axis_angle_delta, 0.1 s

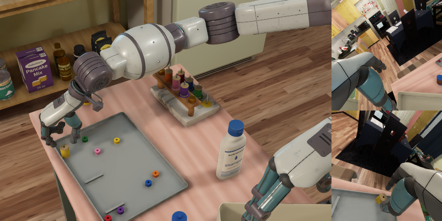R 899 -492 952, -1 0 -100, 96 -27 -1, 21, tips 21 29 153, 22 88 155, 8 54 93. L 688 158 1329, 0 0 -100, -100 0 0, 119, tips 22 14 152, 30 -130 154, 6 -130 154. Base. Camera 1052 411 1886, -35 -64 -68, -88 47 2

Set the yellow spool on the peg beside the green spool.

right position: 0.1 -0.2 -0.3; rotation: -0.64 -0.75 -0.16 0.8; gripper: 2.1; thumb: 0.0 0.0 0.0; index: 0.0 -0.1 0.0; middle: 0.0 0.1 0.0
left position: -0.1 -0.1 0.1; rotation: -0.43 -0.88 -0.19 0.1
base: 0.0 0.0 0.0
